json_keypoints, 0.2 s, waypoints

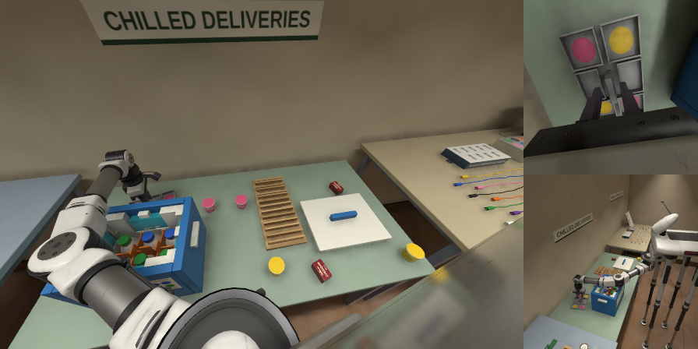R 861 239 54, -1 1 -100, -100 -2 1, 32. Base. Camera 246 -32 659, 66 -28 -70, -39 -92 0
{"arm": {"points": [862.4, 237.9, 173.5, 887.0, 239.7, 53.2, 834.5, 238.9, 53.9]}, "base": [0.0, 0.0, 0.000]}

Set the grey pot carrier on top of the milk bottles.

{"arm": {"points": [862.7, 238.5, 165.0, 874.4, 239.7, 44.8, 848.0, 239.3, 45.2]}, "base": [0.0, -0.4, 0.000]}
